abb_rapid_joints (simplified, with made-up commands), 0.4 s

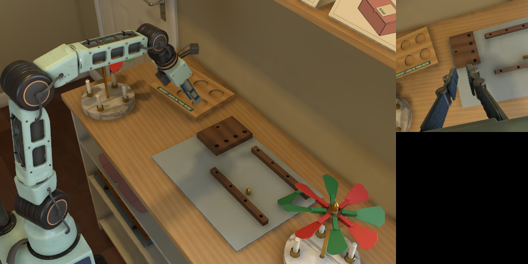R joints -25 4 -17 96 -2 53 8, 559 70 1098, 45 2 -89, 3 -100 -1, 22. Torso joints 242. Base. Camera -91 -937 2019, 41 62 -67, 83 -56 -2
MoveAbsJ [-24.9,3.7,-16.7,96.4,-2.0,53.2,7.7], v10, fine, tool0;
g_MoveTo 22.0;
Set_torso [242.2];
Set_base [0.0,0.0,0.0];

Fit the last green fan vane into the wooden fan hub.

MoveAbsJ [-14.9,10.2,-20.5,93.9,7.7,50.5,-8.9], v300, fine, tool0;
Set_base [-0.1,0.0,0.0];
